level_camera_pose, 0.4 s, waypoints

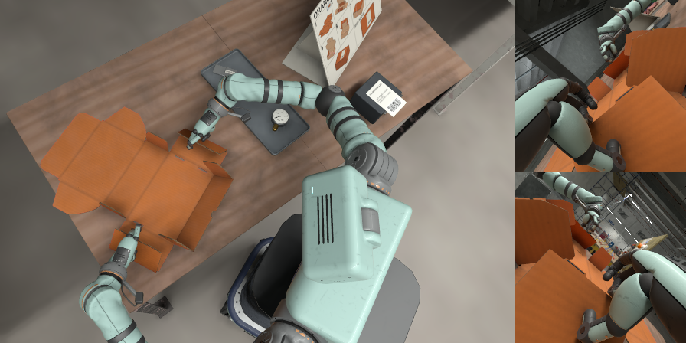R -50 1125 487, -32 88 -36, -58 -48 -66, 30, tips 13 10 91, 13 68 92, 5 37 62. L -191 1126 207, 11 87 47, -20 49 -85, 32, tips 14 -7 91, 13 -68 91, 5 -37 63. Base. Camera 1179, 11 93 34, 99 -12 0
R488781372468588464442452434030t500500500i500500500m500500500 L452781302511587547480549415032t500500500i500500500m500500500 B500500500

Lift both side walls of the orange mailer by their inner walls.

R486787369467586462443449435030t499500500i499500500 L454787305513586550481551416031t499498499m500501500
